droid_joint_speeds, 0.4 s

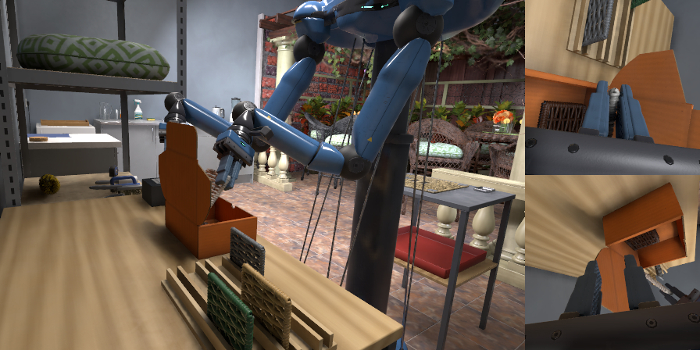R joints 19 22 96 45 -111 -71, 566 -228 180, 20 62 -75, -95 31 0, 30. L joints -35 14 103 -48 -104 -58, 533 91 173, 49 54 -69, 79 5 61, 14. Torso joints 693. Base. Camera 837 770 346, -50 -84 -20, -86 50 5

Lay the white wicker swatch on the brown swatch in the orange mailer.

[0.00, 0.00, 0.01, 0.00, 0.00, 0.00, 0.68, -0.12, 0.07, -0.15, -0.06, 0.01, 0.17, 0.92, 0.000, 0.000, 0.000, 0.000]
